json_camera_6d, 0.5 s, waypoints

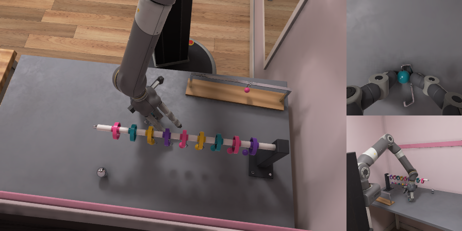R -81 -17 1042, 19 32 93, 68 64 -36, 19, tips 0 -23 175, 30 122 159, 0 19 178, -30 125 157. Base. Camera 1784, 0 -38 -92
{"arm": {"position": [-0.081, -0.017, 1.042], "rotation": [0.712, -0.695, 0.098, 0.677, 0.642, -0.361], "gripper": 0.019, "thumb": [0.000, -0.023, 0.175], "index": [0.030, 0.122, 0.159], "middle": [0.000, 0.019, 0.178], "ring": [-0.030, 0.125, 0.157]}, "base": [0.000, 0.000, 0.000]}

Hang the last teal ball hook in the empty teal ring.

{"arm": {"position": [-0.081, -0.017, 1.042], "rotation": [0.707, -0.701, 0.094, 0.682, 0.640, -0.353], "gripper": 0.001, "thumb": [0.000, -0.018, 0.173], "index": [0.030, 0.119, 0.162], "middle": [0.000, 0.008, 0.174], "ring": [-0.030, 0.119, 0.162]}, "base": [0.000, 0.000, 0.000]}
